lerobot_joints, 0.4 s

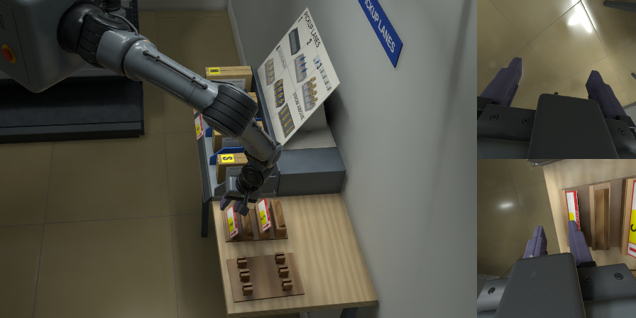R joints 62 85 -117 93 -36 16 52, 230 -498 91, -6 35 -94, 69 -67 -29, 33. L joints 21 0 18 79 -35 -101 18, 537 315 154, 0 0 -100, 0 -100 0, 94. Torso joints 640. Base. Camera -671 -1137 1397, 58 40 -71, 62 -78 7
{"right_j1.pos": 62.1, "right_j2.pos": 85.5, "right_j3.pos": -117.5, "right_j4.pos": 93.3, "right_j5.pos": -36.1, "right_j6.pos": 15.8, "right_j7.pos": 51.8, "right_grip.pos": 35, "left_j1.pos": 21.5, "left_j2.pos": 0.0, "left_j3.pos": 17.7, "left_j4.pos": 78.8, "left_j5.pos": -34.8, "left_j6.pos": -101.3, "left_j7.pos": 17.7, "left_grip.pos": 100, "t1.pos": 640.0, "forward.pos": 0.0, "left.pos": 0.0, "turn_left.pos": 0.0}

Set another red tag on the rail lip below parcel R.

{"right_j1.pos": 61.0, "right_j2.pos": 80.6, "right_j3.pos": -117.4, "right_j4.pos": 83.3, "right_j5.pos": -37.7, "right_j6.pos": 24.1, "right_j7.pos": 50.3, "right_grip.pos": 35, "left_j1.pos": 21.4, "left_j2.pos": 0.0, "left_j3.pos": 17.8, "left_j4.pos": 78.8, "left_j5.pos": -34.8, "left_j6.pos": -101.3, "left_j7.pos": 17.7, "left_grip.pos": 100, "t1.pos": 640.1, "forward.pos": -0.2, "left.pos": -0.1, "turn_left.pos": 0.0}
